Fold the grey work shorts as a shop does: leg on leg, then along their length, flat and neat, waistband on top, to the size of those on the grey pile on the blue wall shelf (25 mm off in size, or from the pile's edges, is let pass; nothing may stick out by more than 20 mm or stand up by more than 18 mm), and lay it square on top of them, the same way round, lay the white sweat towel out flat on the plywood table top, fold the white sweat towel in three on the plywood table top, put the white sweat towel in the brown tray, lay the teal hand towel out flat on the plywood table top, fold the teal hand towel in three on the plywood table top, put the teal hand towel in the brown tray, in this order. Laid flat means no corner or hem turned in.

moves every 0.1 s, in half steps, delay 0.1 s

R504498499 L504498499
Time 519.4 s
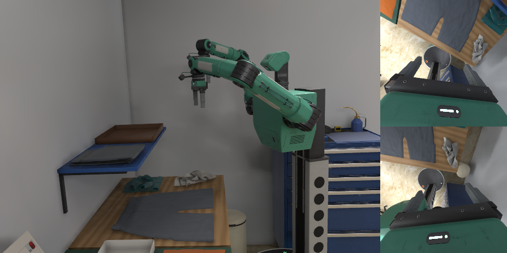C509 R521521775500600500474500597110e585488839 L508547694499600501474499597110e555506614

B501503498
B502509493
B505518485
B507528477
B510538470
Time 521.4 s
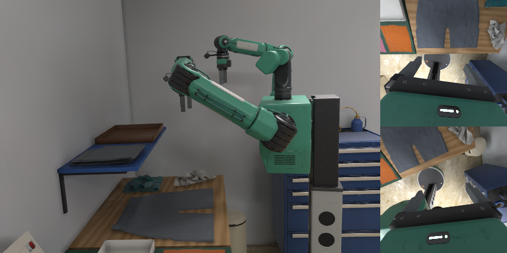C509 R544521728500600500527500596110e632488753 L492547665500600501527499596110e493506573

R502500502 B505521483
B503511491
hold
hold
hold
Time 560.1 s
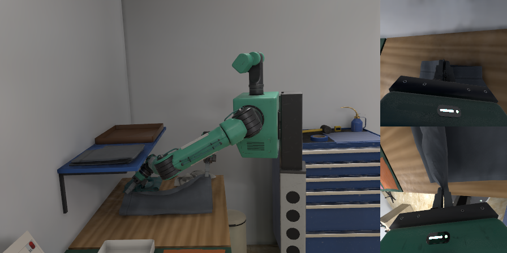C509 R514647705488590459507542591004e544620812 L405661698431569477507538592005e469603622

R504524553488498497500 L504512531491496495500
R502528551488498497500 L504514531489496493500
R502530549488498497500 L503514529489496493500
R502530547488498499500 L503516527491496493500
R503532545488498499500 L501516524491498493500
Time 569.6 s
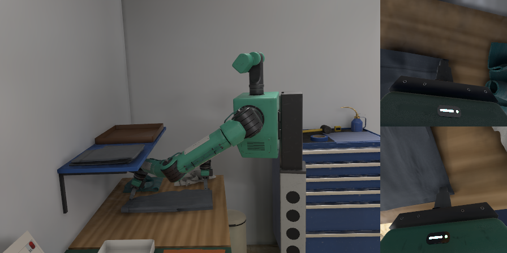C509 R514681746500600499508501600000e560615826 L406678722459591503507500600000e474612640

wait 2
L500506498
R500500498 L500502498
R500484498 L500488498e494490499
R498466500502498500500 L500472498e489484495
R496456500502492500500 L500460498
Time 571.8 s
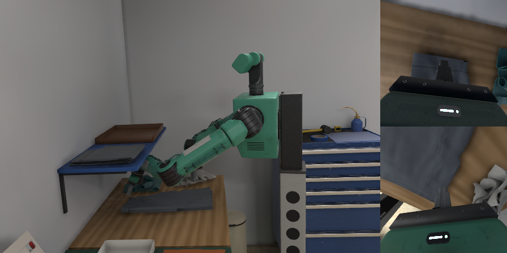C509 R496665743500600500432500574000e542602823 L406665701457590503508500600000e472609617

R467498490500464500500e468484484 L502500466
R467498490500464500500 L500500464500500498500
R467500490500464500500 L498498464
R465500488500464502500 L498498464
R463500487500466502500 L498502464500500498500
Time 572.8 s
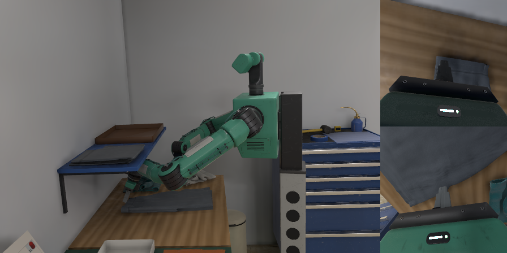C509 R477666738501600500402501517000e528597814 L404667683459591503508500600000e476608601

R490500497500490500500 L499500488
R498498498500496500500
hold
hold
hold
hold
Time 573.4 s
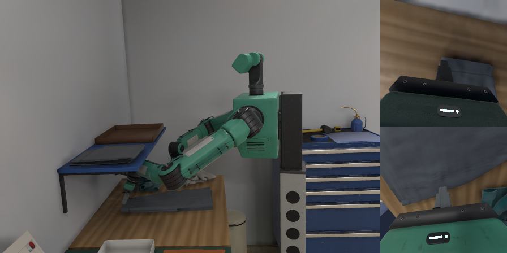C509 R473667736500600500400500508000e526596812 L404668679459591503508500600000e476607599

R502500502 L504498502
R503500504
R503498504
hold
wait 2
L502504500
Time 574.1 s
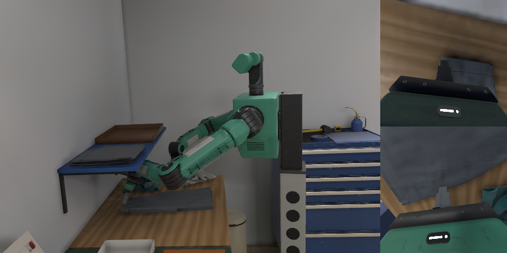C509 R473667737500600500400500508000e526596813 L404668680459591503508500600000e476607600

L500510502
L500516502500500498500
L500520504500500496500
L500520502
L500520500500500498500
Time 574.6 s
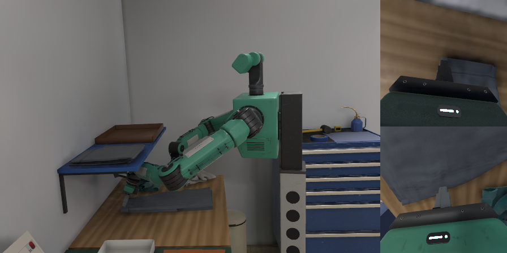C509 R473667737500600500400500508000e526596812 L403672680461592503508500600000e476608601

L500520500500500498500
L502522500
L502522500
L502522500
L502516500
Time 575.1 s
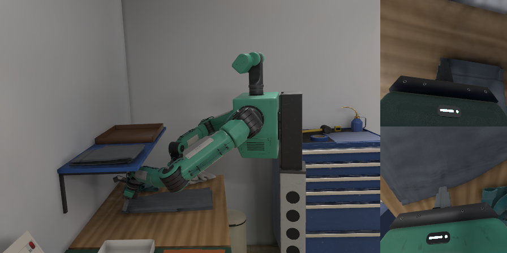C509 R473667737500600500400500508000e526596812 L403678680462593503508500600000e477611603

L502510500
L502508500
hold
hold
L502494500
L504480500
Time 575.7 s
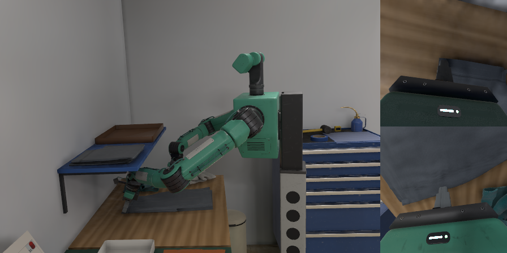C509 R474667737500600500400500508000e526596812 L403679680462592503508500600000e477612604

L504466500
L506456499
L508464499e493482495
L512478499
L520488498
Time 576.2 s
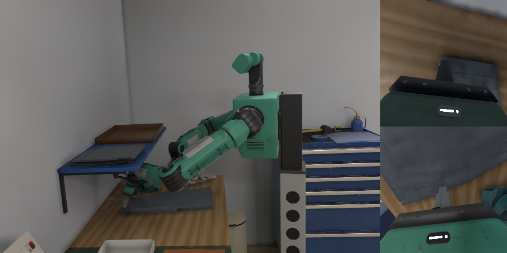C509 R473666737500600500400500508000e526596812 L404672680462593503508500600000e476609601

L531492498
L541492497
L547494496
L545496495
L534498498
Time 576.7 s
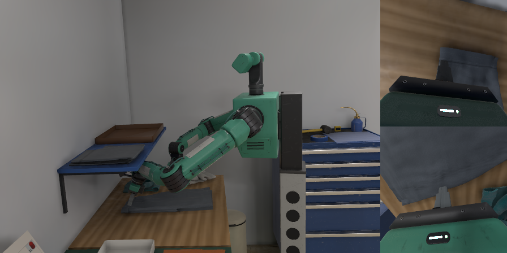C509 R473667737500600500400500508000e526596812 L412670679462592503508500600000e478609597

L520498500
hold
hold
hold
L500518498
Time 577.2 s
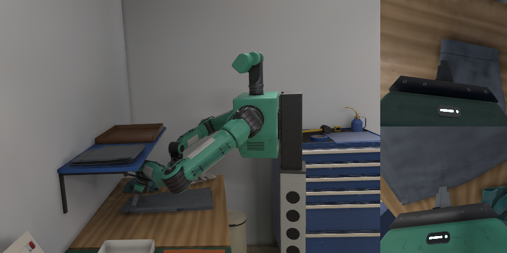C509 R473667737500600500400500508000e526596812 L416670679462593503508500600000e479609595

L501538494
L503550494
L502546498500500500500
L504530500
L502504502e495498505
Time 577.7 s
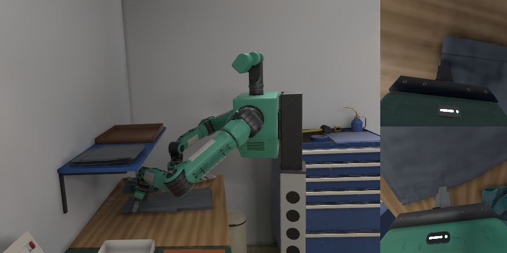C509 R474667737500600500400500508000e526596812 L416680678462593503508500600000e481613596

L502480500e490486501
L506454501
L526450499
L553468496
L565498496499500496500
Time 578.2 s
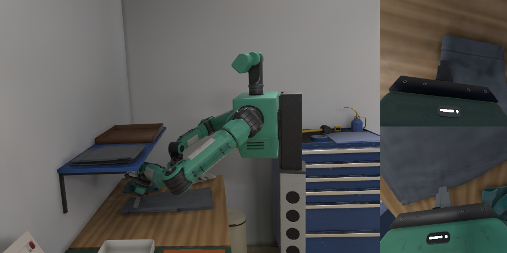C509 R473667737500600500400500508000e526596812 L420673678462593503508500600000e480610594

L561524499499500492500
L538542501
L514546500
L504530499
L502506500
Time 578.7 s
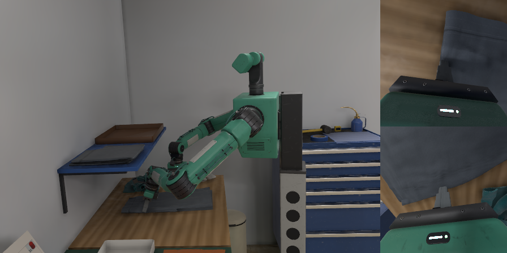C509 R473667737500600500400500508000e526596812 L429680678465594503508500600000e484614591

L502480500
L506454501e489480495
L526450499e494480487
L551468496e504492482
L565500496499500496500e512508487
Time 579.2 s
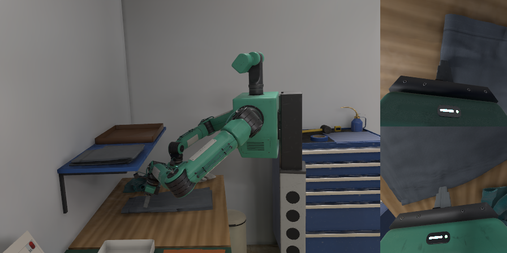C509 R473667737500600500400500508000e526596812 L433673678466594503508500600000e483611590

L561522497499500492500e513514494
L538540501
L514546502
L504532500
L502506500
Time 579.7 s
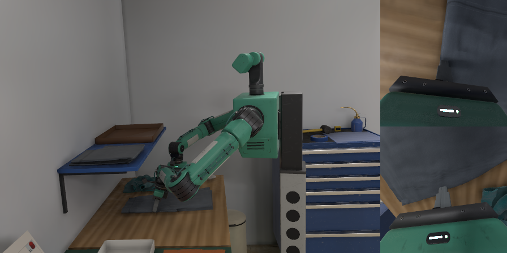C509 R473667737500600500400500508000e526596812 L443680678469595502508500600000e486615588

L502478500
L506452499
L527450497
L551470496
L561500497500500496500e507502491
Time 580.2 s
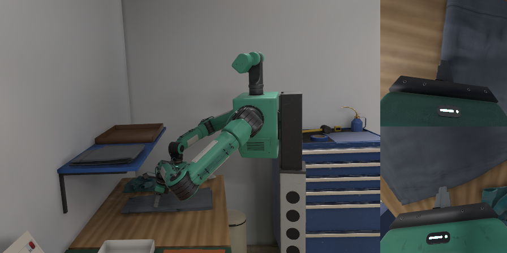C509 R473667737500600500400500508000e526596812 L446673677469595502508500600000e486613586

L555524499499500492500
L532542498
L514546500
L504530500
L504510500
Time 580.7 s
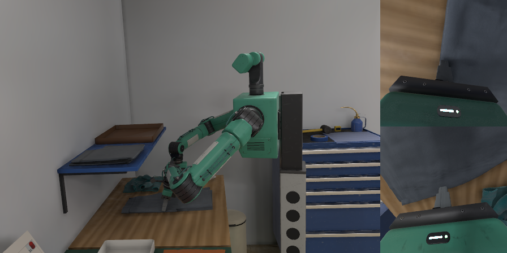C509 R473666737500600500400500508000e526596812 L455680677472596502507500600000e489616585

L502478500
L504452500
L526450499
L549468498
L539484497
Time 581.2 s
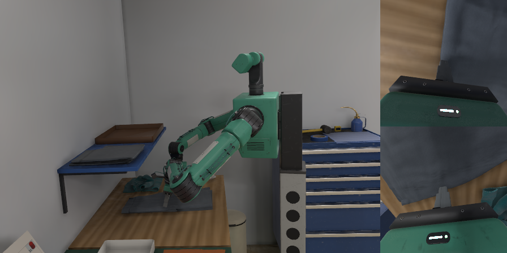C509 R473667737500600500400500508000e526596812 L459673677472596502508500600000e488614584

hold
L502498500
hold
R502498500500500500540 L504498500500502500540
R502498500500500500540 L506494503498510498540
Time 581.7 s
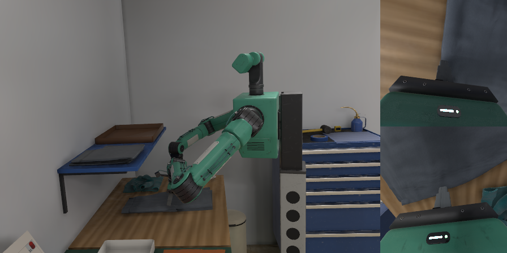C509 R473667737500600500400500508000e526596812 L462672676472596502508500600000e489615583

R500498498500500500540 L509490505497518496540
R500500498500500500537 L515484508495528493540e481480506
R500500498 L517480508493534491524
R500498500 L517480508491538489500
R500498498 L517482508491538489500
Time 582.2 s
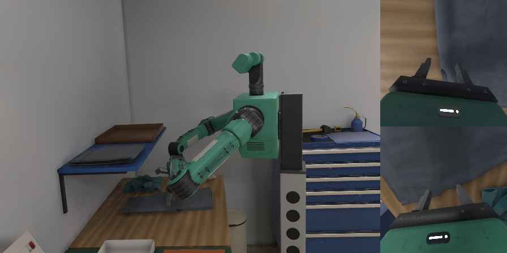C509 R473667737500600500400500508064e526596812 L464669677477597503526503596064e486611583

R500498498 L515484508491538491500
R500498498 L513488508491536491500
L509492507493536491500
R500498498 L507494507493538491500
L505496507495538493500
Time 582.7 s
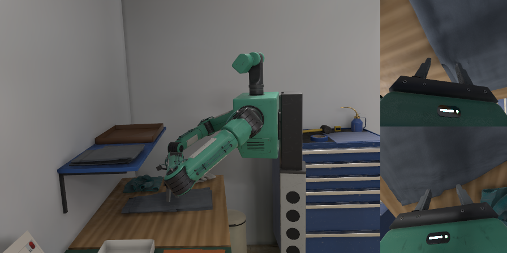C509 R473667736500600500400500508064e525596811 L467666680487599502557506582064e482608586

L505498507497538496500
R502500498 L503498506499538496500
R500500498 L503498506499540496500
L503498506498538498500
R500500498 L503500506496538498500
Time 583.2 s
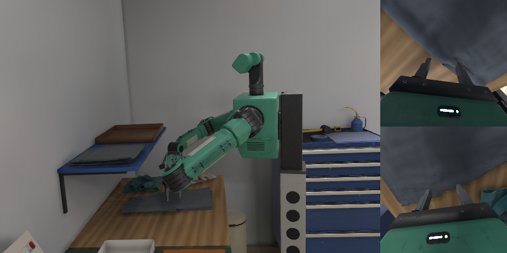C509 R472667736500600500400500508064e525597811 L468665681493600502585505553064e480605588

L501500506496538498500e487484510
R502500498 L501500506499540496500
R502500500 L503500506499540496500
R502502498 L503500506499538496500
L501500506498538498500
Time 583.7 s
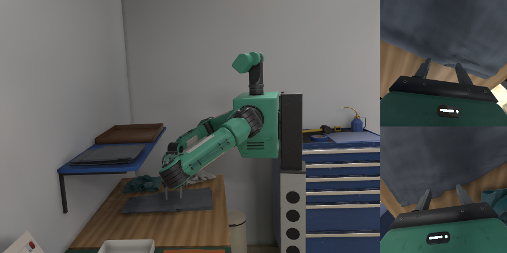C509 R472667735500600500400500508064e525597811 L468666683497600501598502520064e477602590

R500502498 L501502506498538498500
L501502504498530498500
R502500500 L501500504498522498500
hold
hold
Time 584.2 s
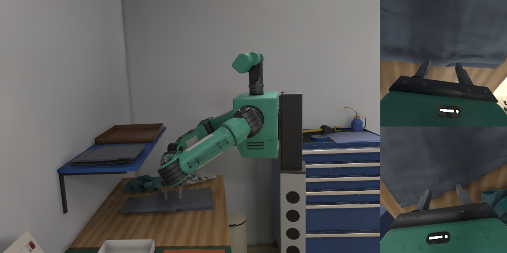C509 R472668735500600500400500508064e525597810 L468667684500600500600500493064e476600592

L502500500500500500500
hold
hold
R498504500 L500504500
R496508500 L498510502
R492514501 L496518503
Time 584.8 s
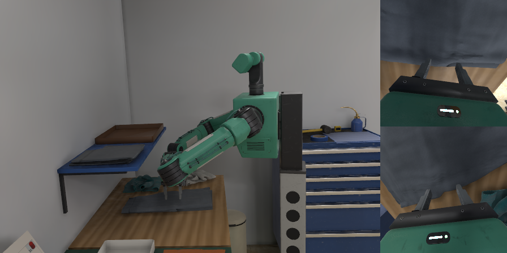C509 R472668735500600500400500508064e525597810 L468667684500600500600500492064e476601592

R490516501 L496520503
R492520501 L496522503
R494520501 L496522503
R496520501 L498522502
R496520500 L500522500
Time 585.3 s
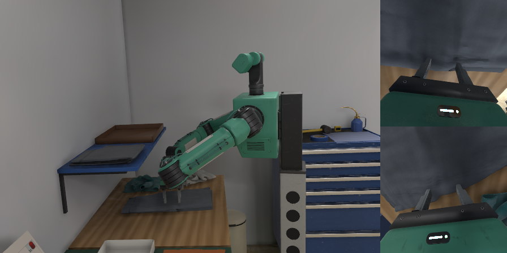C509 R469673735500600500400500508064e524599808 L466673685500600500600500492064e476603594

R498522500 L500522500
R502522500 L500522502
R502522500e499506494 L502520502
R502522500e497504494 L502520500
R500516500 L502516498
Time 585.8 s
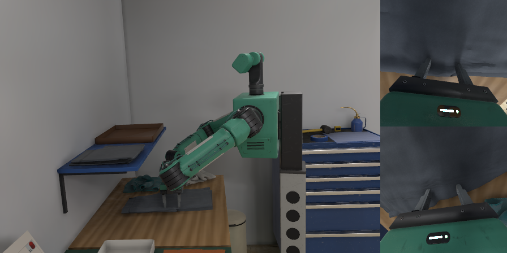C509 R469679736501600500400501508064e524602807 L466679686500600500600500492064e477606595

R502512500 L502512498
R502508500
hold
hold
R502506500500500500497 L502506500500500500497
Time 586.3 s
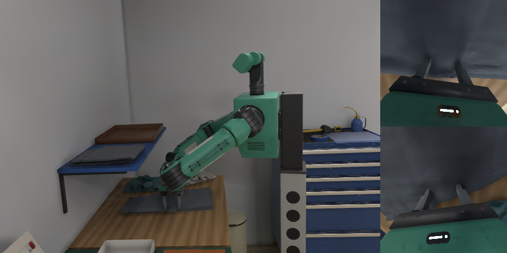C509 R469681735500600500400500508064e524602806 L466680686500600500600500492064e477606595

R502504500 L502504500
R502504500500500500497 L502504498500500500497
L502504498
R502504500500500500497 L502504498500500500497
hold
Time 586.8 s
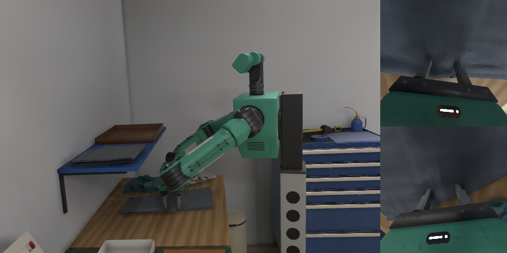C509 R468681735500600500400500508057e524602806 L466680686500600500600500492058e477606595

R502504500500500500497 L502504498498500500497
hold
R504506502500500500497 L502504498500500500497
hold
R504504500500500500497 L502504498500500500497
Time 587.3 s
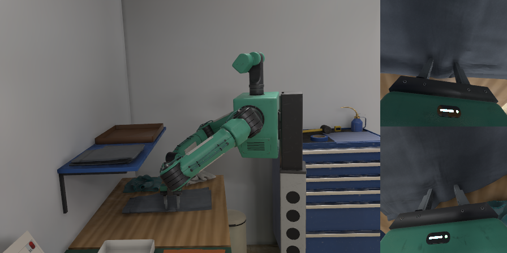C509 R468681735500600500400500508053e524602806 L466680686500600500600500492053e477606595

hold
R502506502500500500497 L502504500500500500497
hold
R502504502500500500497 L502504498500500500497
hold
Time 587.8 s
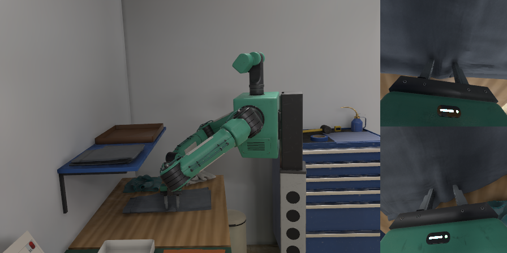C509 R468681735500600500400500508046e524602806 L466680686500600500600500492047e477606595

R504506502500500500497 L502504498500500500497
hold
R504504500500500498497 L502504498500500500497
hold
R502506502502500500497 L500504500498500500497
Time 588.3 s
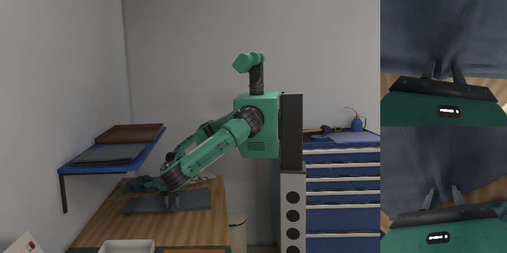C509 R468681735500600499400500508042e524602806 L466680686500600500600500492042e477606595

hold
R504504502500500500497 L502504498500500500497
hold
R502506500500500500497 L502504498500500500497
hold
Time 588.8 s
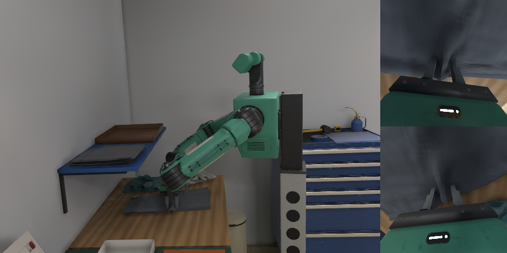C509 R468681735500600500400500508036e524602806 L466680686500600500600500492036e477606595

R504504502500500498497 L502504498500500500497
hold
R502506502500500500497 L502504498500500500497
hold
R504504500502500500497 L502504498498500500497
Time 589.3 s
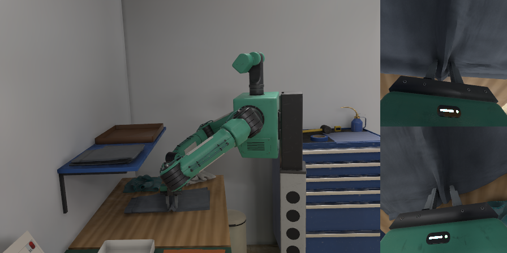C509 R468681735500600499400500508031e524602806 L466680686500600500600500492032e477606595

hold
R504506502500500500497 L500504500500500500497
hold
R504506500500500498497 L502504498500500500497
hold
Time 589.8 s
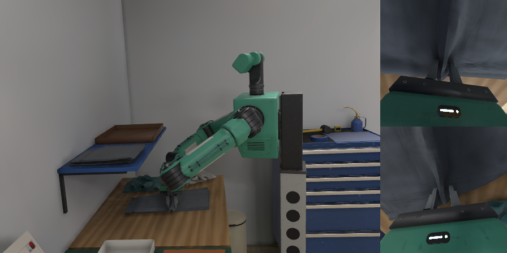C509 R468681735499600500400499508026e524602806 L466680686500600500600500492026e477606595

R502504502500500500497 L502504498500500500497
hold
R504506500500500500497 L502504498500500500497
hold
R504506500500500498497 L502506498498500500497
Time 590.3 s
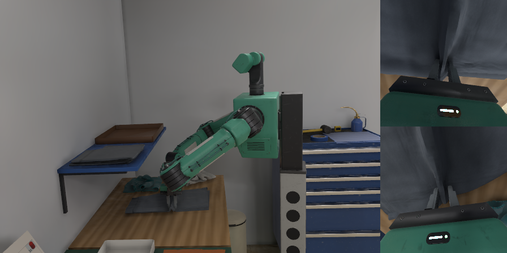C509 R468681735499600500400499508023e524602806 L466680686500600500600500492023e477606595

hold
R504506502500500498497 L500504498500500500497
hold
R506506501500502500497 L502506498500500500497
hold
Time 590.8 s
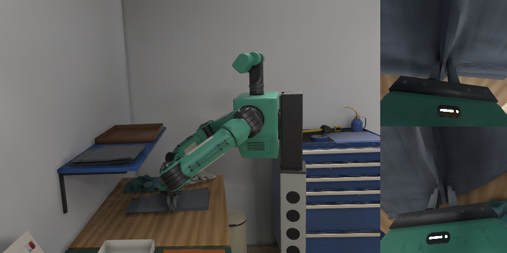C509 R468681735500600500400500507020e524602806 L466680686500600500600500492020e477606595

R506506503500500498497 L502504498498500500497
hold
R504506500500500498497 L502506498500500500497
hold
R506506503500500500497 L502504498500500500497
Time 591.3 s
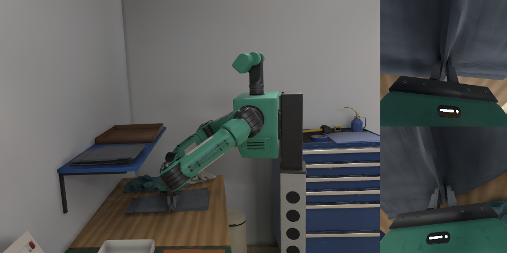C509 R468681735500600500400500508017e524603806 L466680686500600500600500492016e477606595

hold
R506506501500500498497 L500506498500500500497
hold
R504506502502500498497 L502506498498500500497
R504506502500500500492 L502506498498500500493
R504506502500500500492 L502506498500500500493
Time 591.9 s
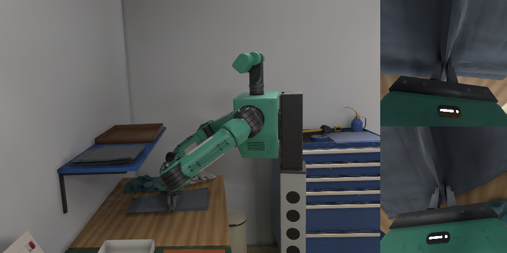C509 R468681735500600500400500508016e524603806 L466680686500600500600500492014e477606595

R504506502500500498494 L502506498500500500495e498496502
R504506502500500498494 L502506498498500500495
R504506502500500498494 L502506498498500500495
hold
hold
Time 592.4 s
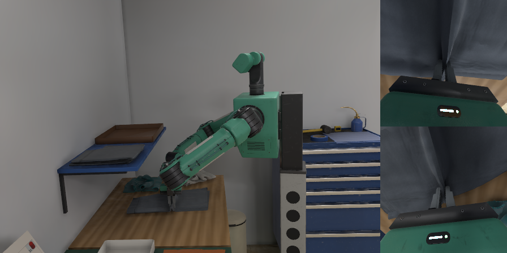C509 R468681735500600499400500507011e524602806 L466680686500600500600500492009e477606595

R506490503502502500500 L504490499
R510470503 L506472501500500502500
R514448504502500502500 L508450503
R516432504 L510434503500500504500
R516424504500500504500 L512428503500500504500
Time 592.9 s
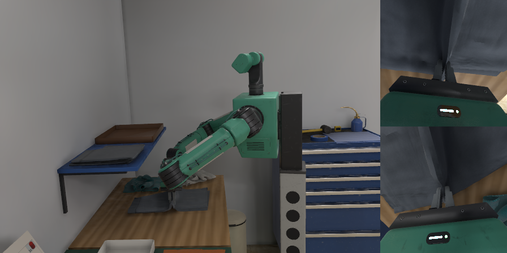C509 R470674736498600500400498508009e525600808 L467673686499600500600501492009e476604594

R516426504500500504500 L512428503500500504500
R516428502501500506500 L512428503501500506500
R516430504501502508500e502464520 L512430503501502510500
R518428502501504512500 L512430503501504512500
R520428504503504512500 L513428506501504512500
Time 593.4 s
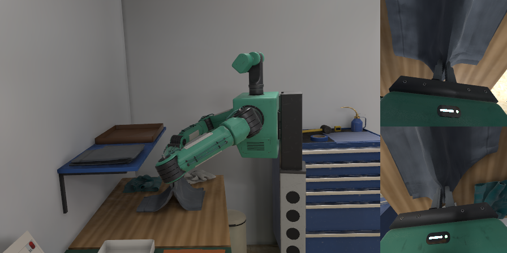C509 R473655736493600500401493509009e526592814 L469655687492600501599508491008e474597593

R522428505503504512500 L513428506501504512500e483464506
R520430504503504512500 L514428504501504512500e485468508
R520430504501504512500 L512428503501504512500e487472508
R520428502503504512500 L512428503503504512500e487468506
R518426504503504512500 L510426503503504512500
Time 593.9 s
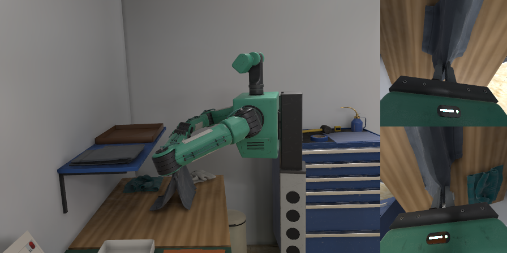C509 R478636737481598502403481513009e528583820 L472636688481598502597519488008e470590595

R516428504503504512500 L508426503501504512500
R513428506502506514500 L505426505500506514500
R513428506504506517500 L505426507502506516500
R513426506504504517500 L505426507504504519500e486454514
R511426505504504517500 L503426506504504519500e485434508
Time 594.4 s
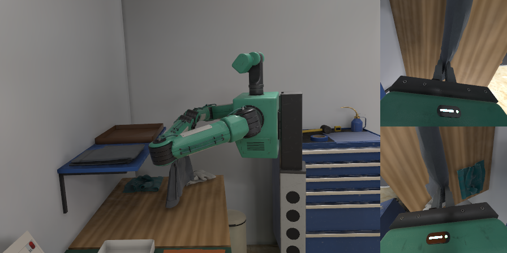C509 R482617738469595506407468516008e528575822 L473617689469595506594531484008e467580598

R509426507504506517500 L501424506502506518500e487422510
R509426505504506517500 L499424506502506516500e491414507
R507426505502504516500 L499424506502504516500
R505426505502504516500e500456502 L499424506502504514500e497438506
R505424505504504515500e500440500 L497424506502504514500e502424500
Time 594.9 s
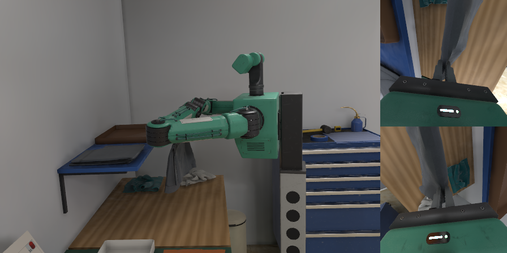C509 R483598740455589509413454519008e528565823 L473598691455589509587546481008e464561600

R506424503504504513500e504424500 L498424504503504512500e506424497
R506424503504504513500e506428499 L500424504504504513500e508440499
R506424503503504510500e512426499 L500422504504504513500e508450499
R504426502503504510500e516424500 L497424506503502512500e511436495
R503426504504504513500e516434498 L495424505503502512500e515432494
